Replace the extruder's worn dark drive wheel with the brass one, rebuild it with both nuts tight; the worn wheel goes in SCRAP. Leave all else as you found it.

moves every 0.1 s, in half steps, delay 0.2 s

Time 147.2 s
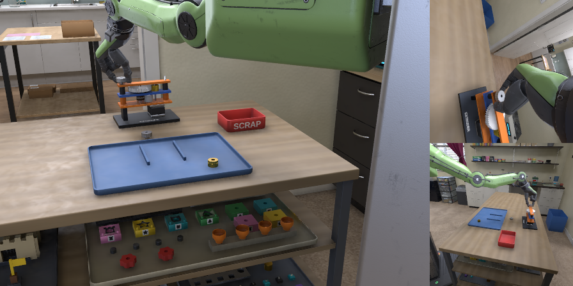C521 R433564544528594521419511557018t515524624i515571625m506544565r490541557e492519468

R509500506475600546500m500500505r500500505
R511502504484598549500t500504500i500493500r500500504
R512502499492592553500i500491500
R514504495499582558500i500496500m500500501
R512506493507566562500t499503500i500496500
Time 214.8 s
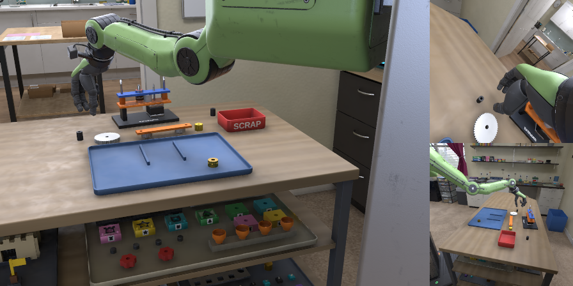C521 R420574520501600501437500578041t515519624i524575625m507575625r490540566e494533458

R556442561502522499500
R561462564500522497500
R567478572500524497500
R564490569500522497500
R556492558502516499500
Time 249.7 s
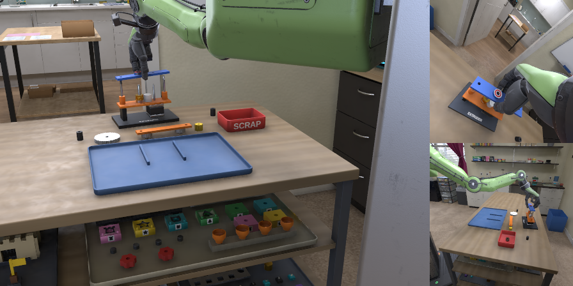C521 R447562548508600504460500592028t515525624i524566626m506567625r490542556e503525471

hold
R500502503501502502500
R500504503
R500506503500500500500
R500504503
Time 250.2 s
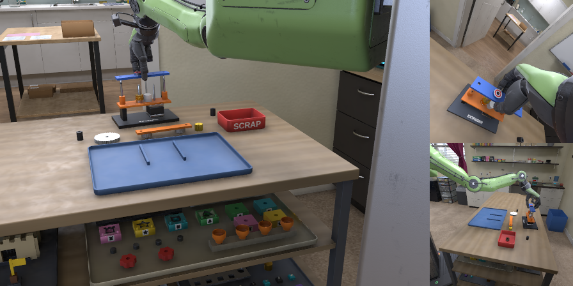C521 R446562549506600503463499593028t515525624i524566626m506567625r490542556e503525472

R498504501
R498504501
R499504498
R499504498
R500506500
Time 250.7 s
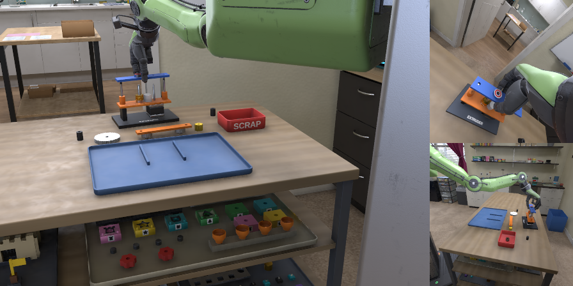C521 R446564550506600503463499593027t515524624i524566626m506567625r490542556e503524472

R502504499
hold
hold
hold
hold
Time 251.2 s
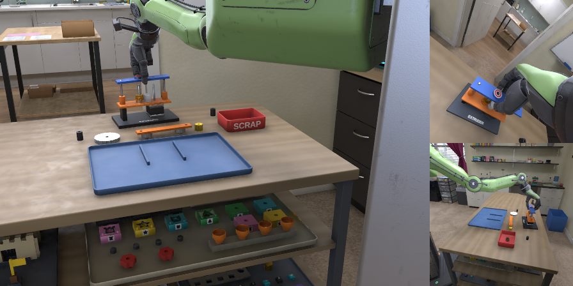C521 R446565550506600503463499593027t515525624i524566626m506567625r490542556e503524472

R500504500
R500508500
R499508498
R497504500
R497502500501500502500
R497500500
R500500497
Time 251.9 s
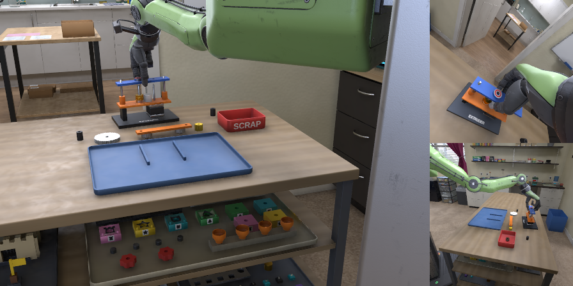C521 R446566550505600503462499593027t515525624i524566626m506567625r490542556e503525471

R500500497
R502500499
R503500500
R504500502499500498500
R502500503
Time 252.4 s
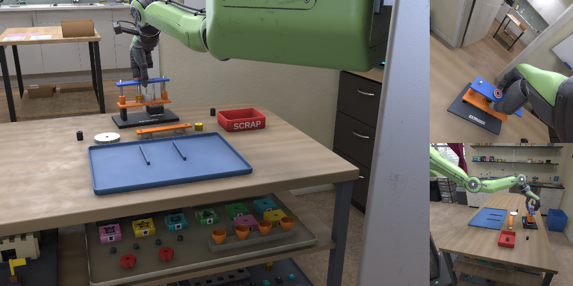C521 R446567550505600504462498593027t515525624i524566626m506567625r490542556e503525471

R498500501
R498500501
R499502498
hold
R500504497i498490497m500495499r500501500
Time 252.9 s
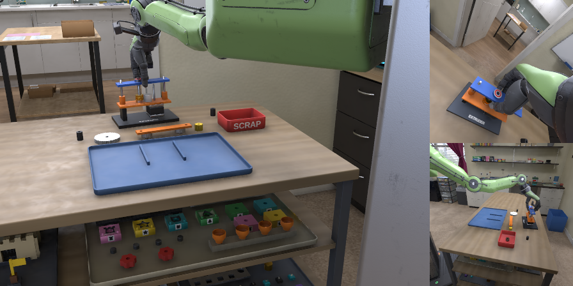C521 R446567550505600503462499593028t515524624i524566626m506567625r490542556e503525471

hold
R500502500
hold
hold
hold
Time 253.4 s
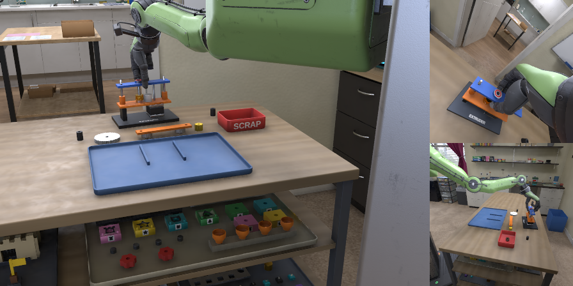C521 R446568550505600503462499593027t515524624i523566626m507567625r490543556e503525471

hold
R499508498501500502500
R499518498
R500524500
R500526500t502510498i499493498m500496499
R500522500498500501500t500503500i500498500m500499500
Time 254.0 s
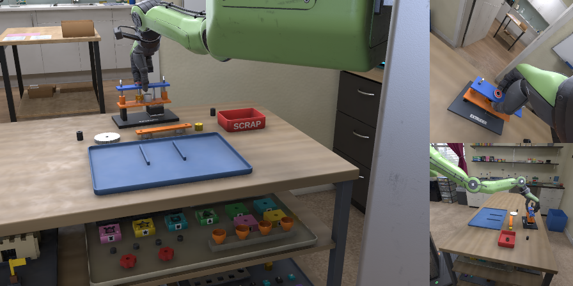C521 R446571550505600503462499593027t515524624i523566626m507567625r490543556e503526471

R502516499t500499500i500501500m500501500
Rt500498500i500502500m500502500
Rt500497500i500503500m500504500
Rt500496500i500504500m500504500
Ri500507500m500505500r500498504
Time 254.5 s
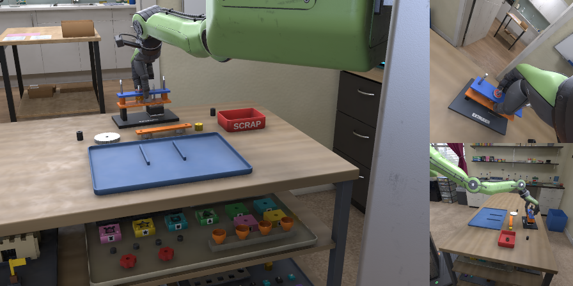C521 R446574550504600503462499593032t515522624i523568626m507569626r490543556e503526471

Rt500499500i500505500r500499505
R499500498501500502500r500499505
Rr500499505
R500500500500500500500r500499505
Rr500499504
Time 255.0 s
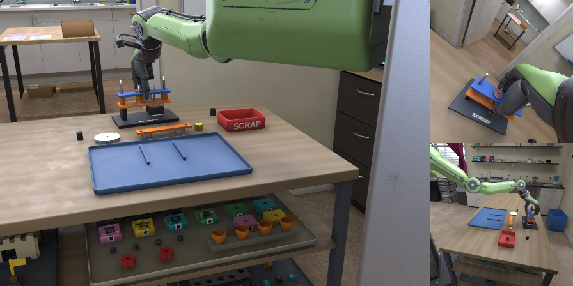C521 R446575550504600503463498593040t515519624i523575626m507574626r490542561e503526470

hold
R500498500
R500486500
R500472500500502500500
R500456500500504500500i500500499
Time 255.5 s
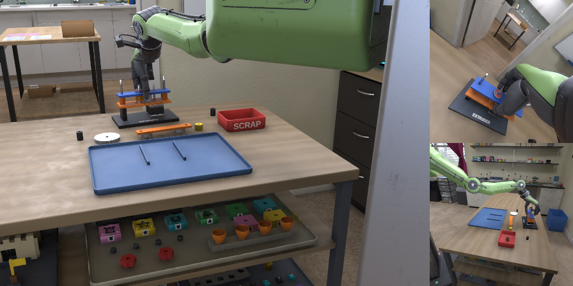C521 R446574550504600503463499593040t515519625i523575626m507574626r490540566e503526470

R499442498
R493440490
R483448480500498500500t500505500i500495500m499495500
R460476457498490501500i500496500m499494500
R441504434498482501500t500505500i500496500m500494500
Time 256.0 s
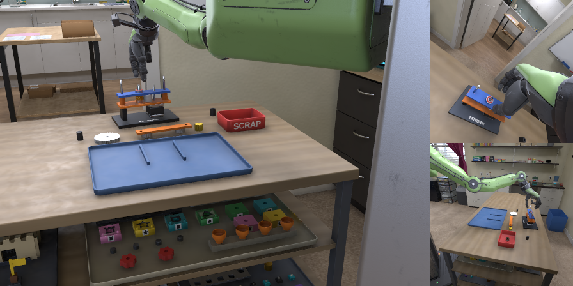C521 R445560548503600503463498593038t515520625i523574625m507573626r490540566e503525471

R432516423498476501500t500501500m500499499
R431516424498476501500t500504499i500498500m500497499r500500499
R437536432497478502500t500502500i500497500m500499500r500499500
R442560439497478502500t500503500i500499500m500498500r500499500
R443566438498478501500t501506499i500497499m500497499r500500499
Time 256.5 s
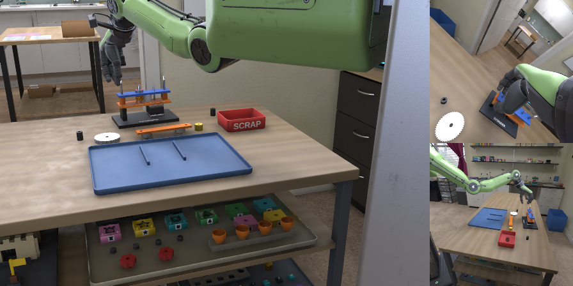C521 R428564529501600502446499584027t515526624i523569625m506567625r490540565e496531462

R442558436498478501500t500501500i500499500m500499500r500501500
R447552442498480501500t500499500m500501500
R456548451498484501500r500500501
R470540467498490501500
R485530484498494501500
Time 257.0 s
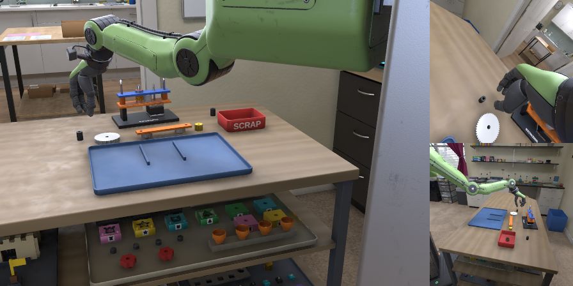C521 R414580513500600500430500572024t515528624i523567625m506567625r490541566e490534453

R494514495
hold
hold
hold
R500500500
hold
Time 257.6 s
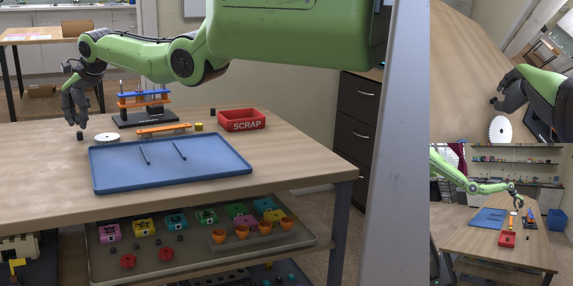C521 R412584511500600500429500570025t515527624i523567625m506567625r490540566e489534452

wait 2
R502508499
R502518499
R500528500
R500530500501498502500t500504500i500497500m500497500
R500522500i500496500m500496500
R500514500t500504500i500496500m500496500
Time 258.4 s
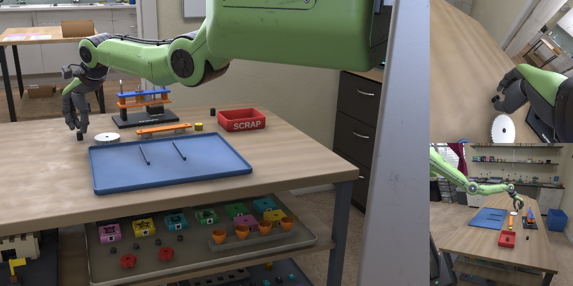C521 R412588511500600500429500570025t515527624i523567625m506567625r490540566e489534452

R500506500t500504500i500496500m500496500
Ri500496500m500496500
Rt500503500i500495500m500496500
Rt500504500i500495500m500496500
Ri500495500m500496500
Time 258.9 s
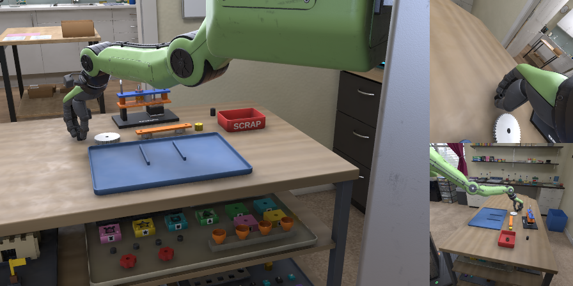C521 R412591511500600500428499570012t515533624i523560625m506560625r490540566e489534452

Rt500499500i500501500m500496500
Rt500502499i500498499m500499500
R500500500t501507498i499496499m500499499r500500499
R500488500t501511497i499494498m500499498r500500497
R500472500t501509498m500498499
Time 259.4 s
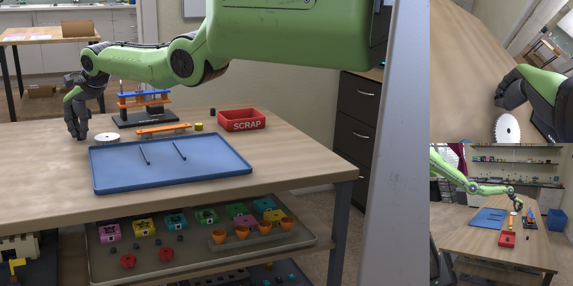C521 R412591511500600500428499570009t515534624i524558626m506557625r490540566e489534452

R501454502500502500500m500497499r500500497
R506442508500504500500r500500497
R520432527499510498500
R533428548499518498500r500500497
R541428562500522500500
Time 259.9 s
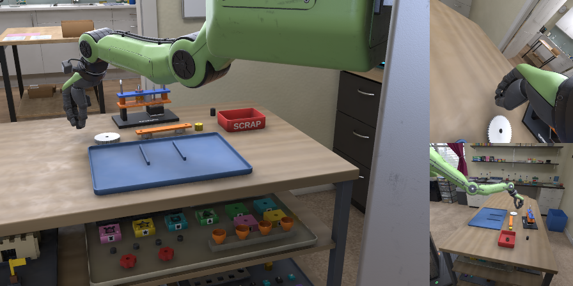C521 R412582512499600501429499571007t514536624i524557625m506557625r490540562e490535452

R545434566500522500500t502508497r500501497
R547438570500524500500t502509497
R550444573500524500500m500496498r500501498
R550460570500522500500i499494498r500501498
R544476562500518500500
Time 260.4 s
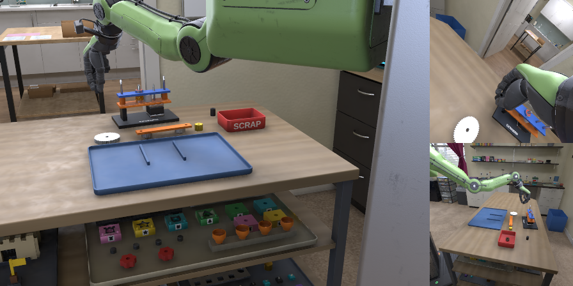C521 R423563528500600500445500583006t515536624i524557625m506557625r490541558e493528462

R532496543500512500500r500501499
R518510524500506500500t502509497
R509510508
Rt503510497
Rm499496498
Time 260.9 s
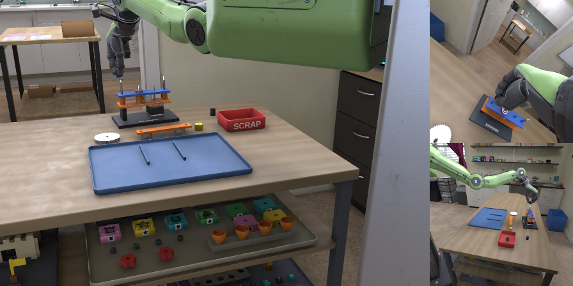C521 R433558542500600500458500591006t515536624i524557625m507557625r490543556e496522469

Ri498493498
R500500500500500500500
hold
R500500500
hold
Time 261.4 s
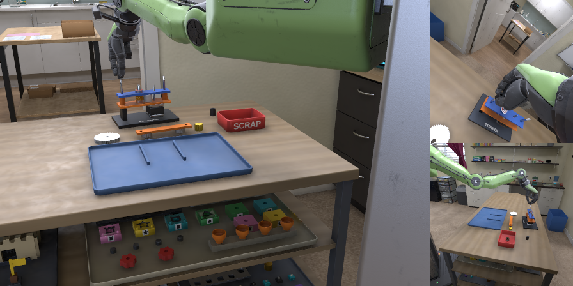C521 R433559542500600500458500591006t515536624i524558626m506556624r490543556e496522469

hold
R501502502502510509500
R502504503500518517500
R502506503498514511500
hold
R500504503
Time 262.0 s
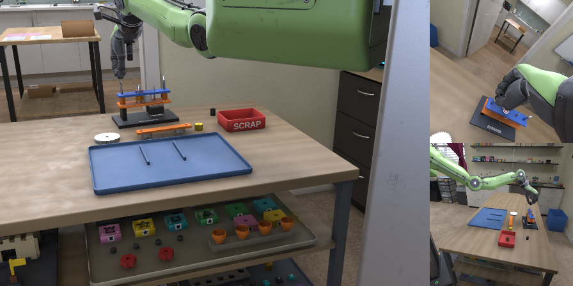C521 R433560543493600501465497594006t515536624i524558626m506556624r490543556e497524469

R500504503
R501504502
R500504500
R500506500
R499504498
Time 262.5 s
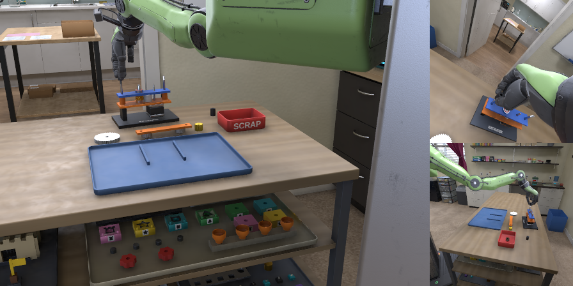C521 R433561543492600500466497594006t515536624i524558626m506556624r490543556e498524469

hold
R500502500
hold
hold
hold
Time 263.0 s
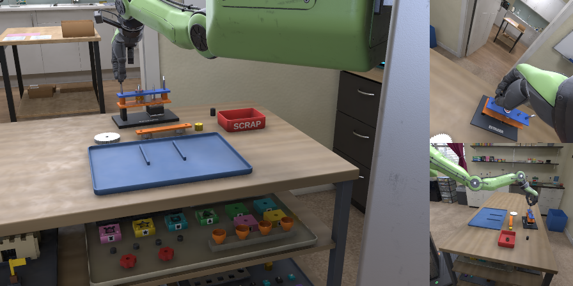C521 R433562543492600500466497594006t515536624i524558626m506556624r490543556e498524469

R500506500501500502500
R502514499
R502522499501502502500
R500526500500502503500
R500526500t501510497i498492497m500498499
R500524500t501508498i499494498
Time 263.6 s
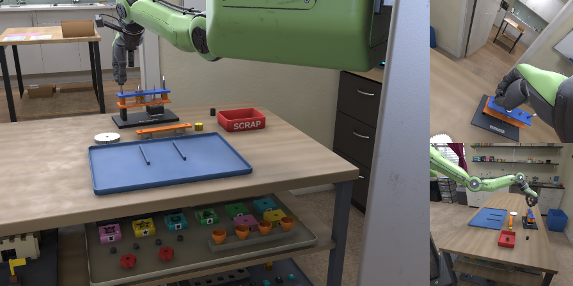C521 R433565543491600501467496594006t515536624i524558626m506556624r490543556e498526468

R500518500t500503499i500498499m500499500
R500512500t501499500i500501500m500501500
R500506500t501498500i500503500m500502500
Rt501497500i500504500m500504500
Rt500496500i500504500m500505500
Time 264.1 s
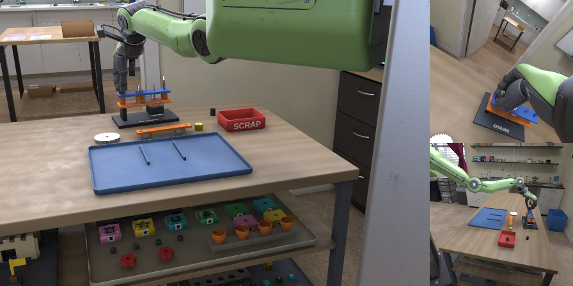C521 R433570543490600500467496594008t515535624i524559626m506557624r490543556e498526468

Ri500505500m500505501r500498504
Ri500503500r500499505
Rr500500507
Rt500499500m501501500r500499506
Rr500499505
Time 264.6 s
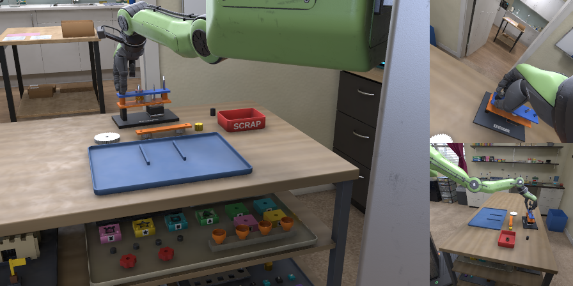C521 R433570543490600500467496594018t515531624i524564626m506563625r490541559e498526468

R500498500
R500488500
R500474500
R499458498
R504450499500504500500
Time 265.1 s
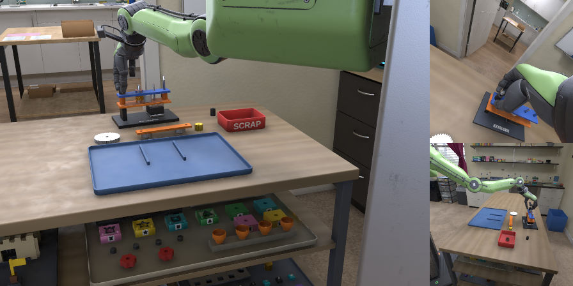C521 R433569543490600500467496594019t515530624i524565626m507564625r490540566e498526468

R530458507500510500500
R560476517500516497500t500497500i499502500m500503500
R582498523499522496500
R592510526498526497500i500502500
R595510526498530497500
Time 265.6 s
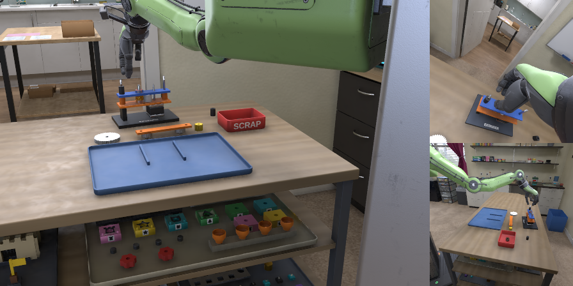C521 R440559545491600502474496596020t515529624i524565626m507564625r490540566e503527470

R595504526498532497500
R595502526499532496500
R592506526498530494500
R582532523496526495500
R573558520498522497500
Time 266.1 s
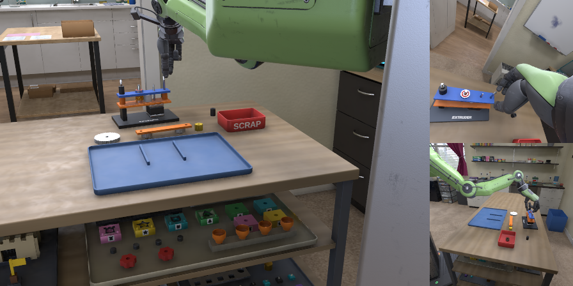C521 R468561553496600502505498600025t515527624i524567626m507567625r490540566e520529475

R566570518499518498500
R565570516499516498500
R564560515499516498500
R556544515499514498500
R538532511499508498500
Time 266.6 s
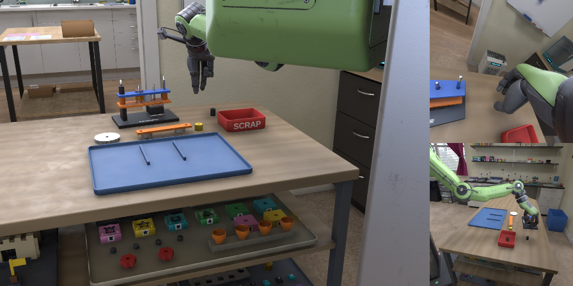C521 R487577559499600501524500597025t515527624i524567626m507567625r490540566e528531475

R521522504
R507512500
hold
R502500499500500500500
hold
